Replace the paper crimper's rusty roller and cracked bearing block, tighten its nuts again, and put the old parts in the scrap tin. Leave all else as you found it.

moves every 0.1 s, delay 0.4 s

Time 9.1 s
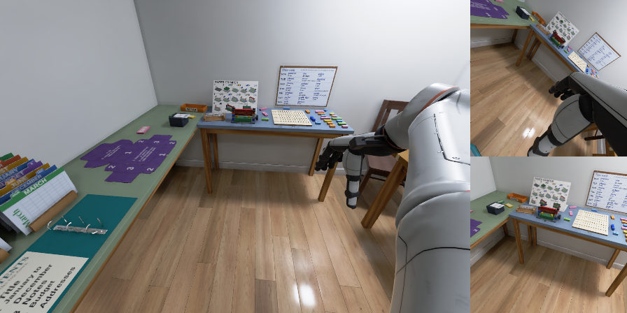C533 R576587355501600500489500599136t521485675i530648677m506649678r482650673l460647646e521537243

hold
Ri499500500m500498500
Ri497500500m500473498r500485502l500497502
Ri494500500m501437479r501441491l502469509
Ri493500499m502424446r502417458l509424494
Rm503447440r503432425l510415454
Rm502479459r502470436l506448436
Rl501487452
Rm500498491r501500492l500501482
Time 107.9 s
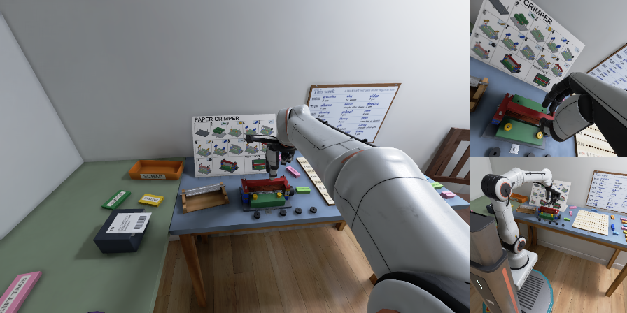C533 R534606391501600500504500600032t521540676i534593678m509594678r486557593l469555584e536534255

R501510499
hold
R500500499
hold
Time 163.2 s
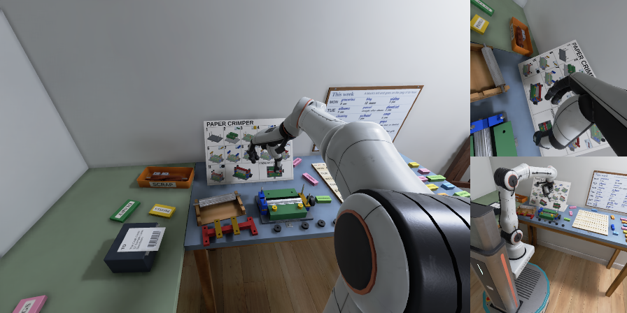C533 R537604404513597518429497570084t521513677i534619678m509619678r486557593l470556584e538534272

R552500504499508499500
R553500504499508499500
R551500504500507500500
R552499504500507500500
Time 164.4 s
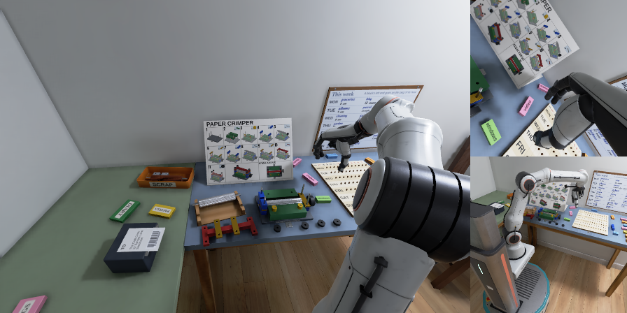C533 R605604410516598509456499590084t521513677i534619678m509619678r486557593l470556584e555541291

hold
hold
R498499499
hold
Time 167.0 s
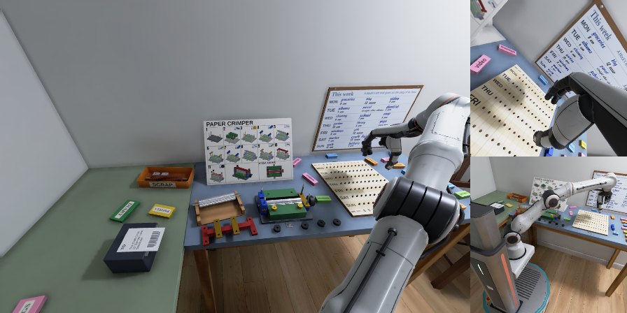C533 R655604414516599504480499598084t521513677i534619678m509619678r486557593l470556584e584565310

B494471500
B491458501
B488449501
B488446500
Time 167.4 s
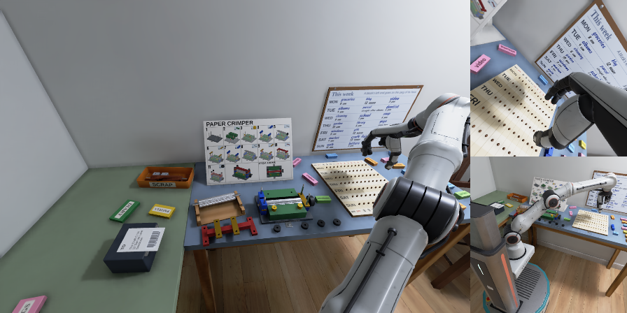C533 R655604414517599504480500598084t521513677i534619678m509619678r486557593l470556584e586565310

B489449500
B490456501
B493469501
B497485500
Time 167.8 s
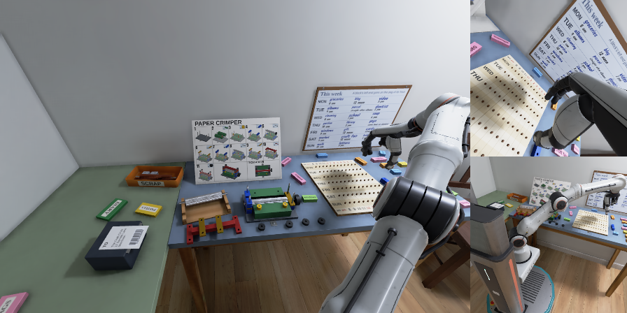C533 R655604414517598504480500598084t521513677i534619678m509619678r486557593l470556584e587565310

hold
hold
hold
hold
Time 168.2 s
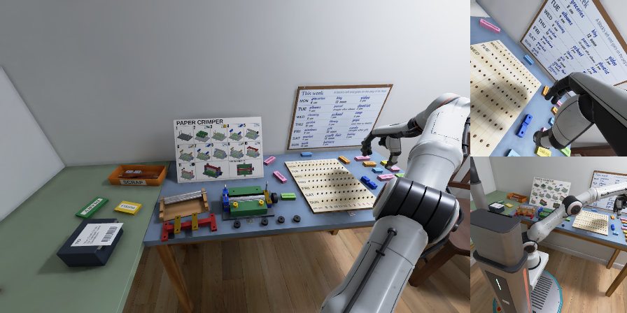C533 R654605414516599504480499598084t521513677i534619678m509619678r486557593l470556584e583565310

hold
hold
R499500499
R500509498
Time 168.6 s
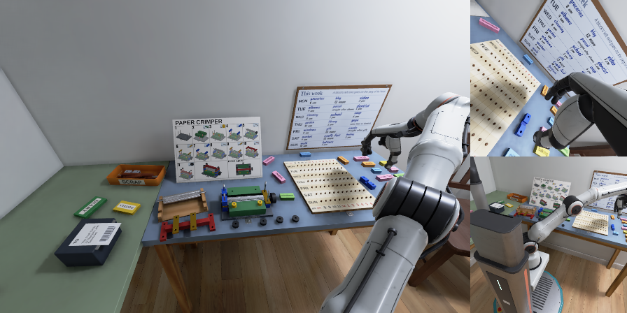C533 R655604414517599504480499598084t521513677i534619678m509619678r486557593l470556584e584565310

R500519498
R501528497
R501533497500501500500
R501535497
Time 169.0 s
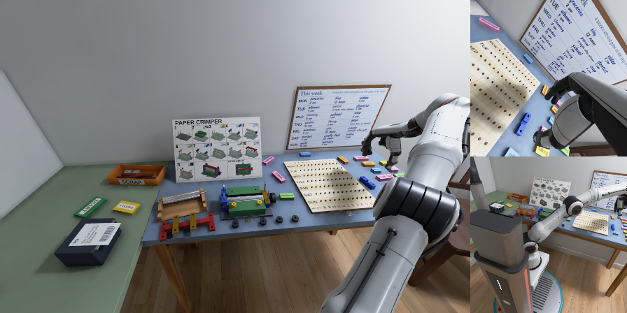C533 R655606414516599504480499598084t521513677i534619678m509619678r486557593l470556584e584564310

R500535497
R500531498500500499500
R500525498
R499518499
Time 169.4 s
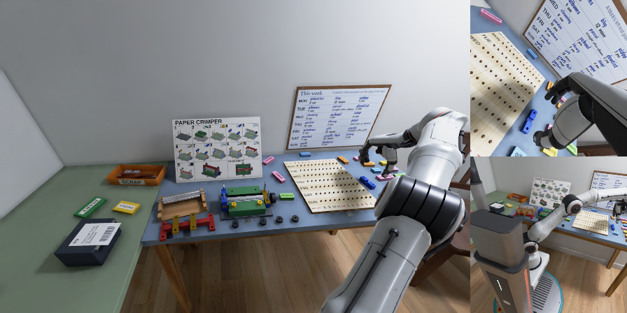C533 R656619414516599504480500598084t521513677i534619678m509619678r486557593l470556584e583562308

R499512499
R499506499
hold
hold
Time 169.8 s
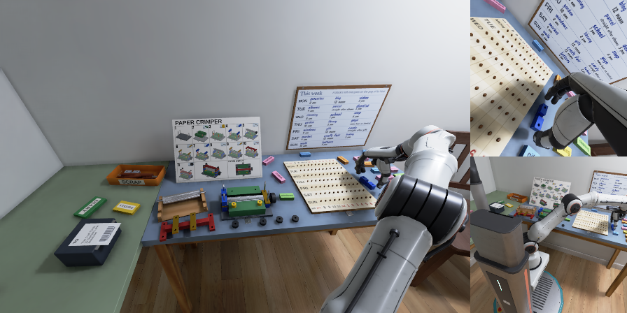C533 R656632413517599503480500598084t521513677i534619678m509619678r486557593l470556584e582562308

hold
Rt500504500i500495500m500495500
R499499500500501500500
Rt500504500i500495500m500495500
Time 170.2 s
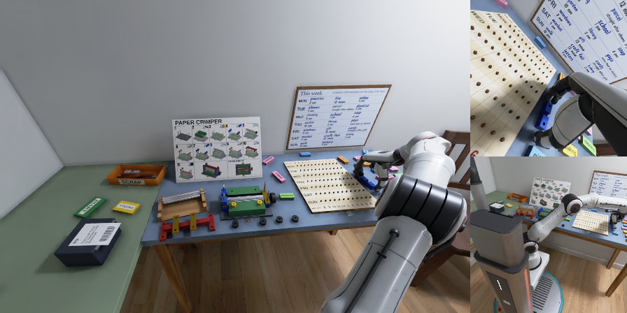C533 R656635413517598503480500598084t521513677i534619678m509619678r486557593l470556584e582562308

Rt500504500i500495500m500495500
Rt500504500i500495500m500495500
Rt500504500i500495500m500495500
Rt500499500i500494500m500494500
Rt500503499i499498499m500498499
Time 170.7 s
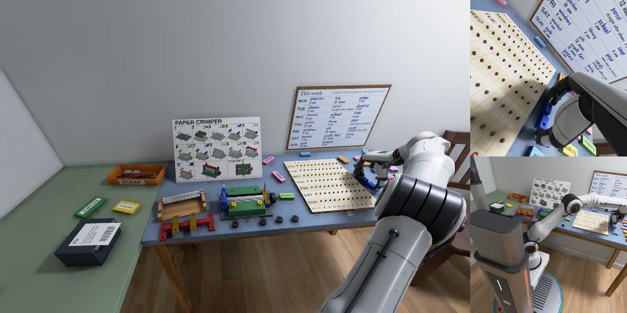C533 R656635413517598503481500598075t522517677i534613678m509614678r486557593l470556584e582562308

Rt500510499i499497500m500497499r500500497l500500497
Rt501518498i499496499m500496498r500500496
Ri499494499m500494498r500500496l501501496
Rt501516498i499491499m500491498r500500496l501501496
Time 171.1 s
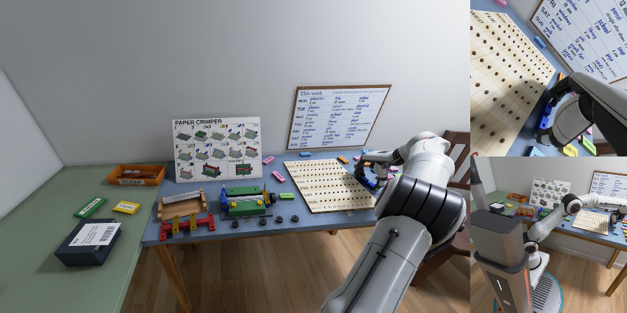C533 R656635413517598503481500598069t522518677i534607678m509608678r486557593l470556584e582562308

R500497499r500500496
R500489499r500501496l500501497
R499480499r500501496l500501497
R499470499
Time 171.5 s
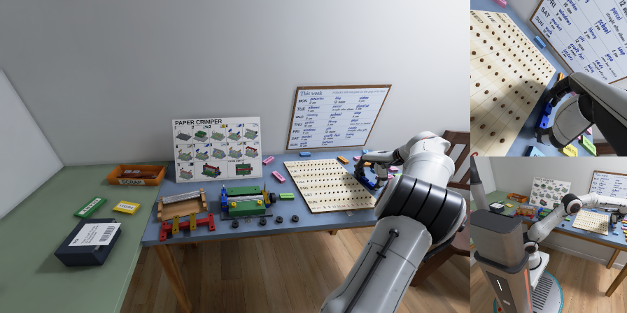C533 R656635413517598503481500598067t522521676i534609678m509609678r486557589l470556580e582562308

R499463499r499501496l500501497
R499455499
R497451498
R488454496500501500500t500516499m500492499r500502498l500501498
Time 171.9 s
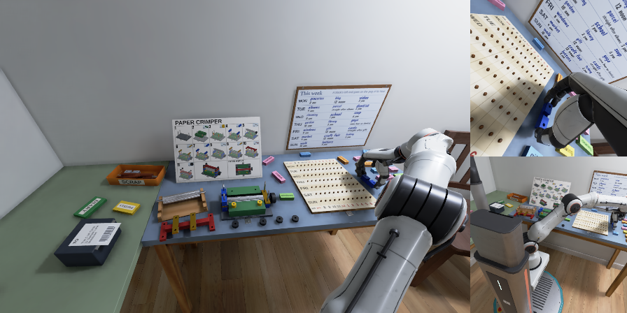C533 R656629413517598503481500598066t522521676i534608678m509609678r486558584l470558576e582561307

R476463494
R463478491500501500500
R456492489
R451498488499501500500
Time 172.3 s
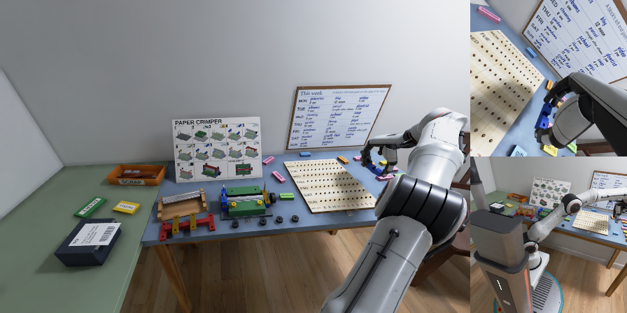C533 R655610413517598504482500598066t522521676i534608678m509609678r486559581l469559574e581560307

R450499487
R448498487500501501500
R448498487500501501500
R448499487
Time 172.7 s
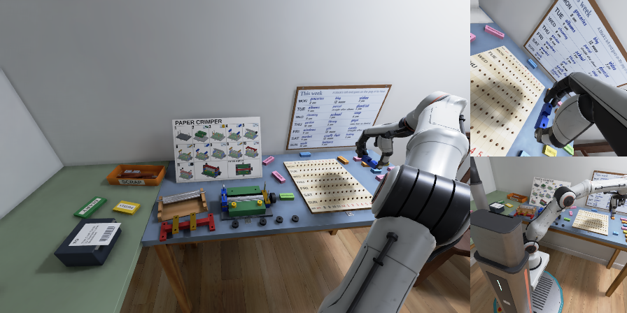C533 R639603409517598503483500599066t522520677i534608678m509609678r486560580l469560572e567547298

R449499487499501500500
R449499487
R447498487
R450499487500501501500
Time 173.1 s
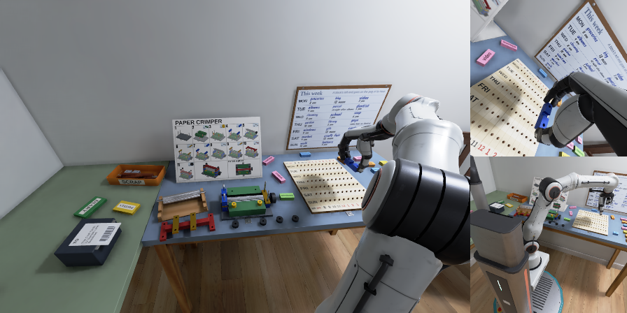C533 R616602404518598503485499599066t522521677i534608678m509609678r486560580l469560572e552538285

R449499487
R448499487499501501500
R449499488
R448499488
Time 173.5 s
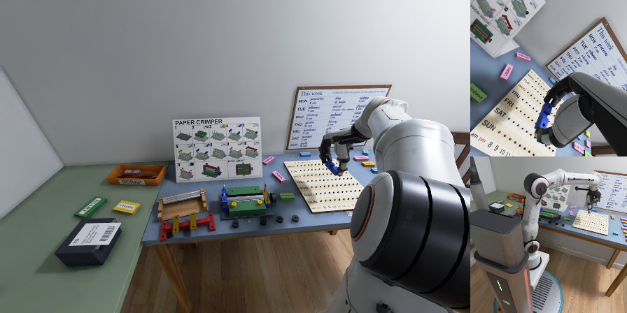C533 R593602398518598503486500599066t522521677i534608678m509609678r486560580l469560572e541534272

R450499488500501501500
R449499487
R449499487499501501500
R450499488
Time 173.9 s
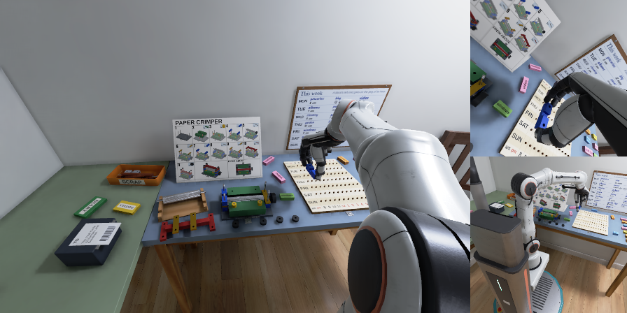C533 R571602393518598502488500599066t522521677i534608678m509609678r486560580l469560572e535534260

R453500489
R459504490500501501500
R469508493
R482512496499500501500
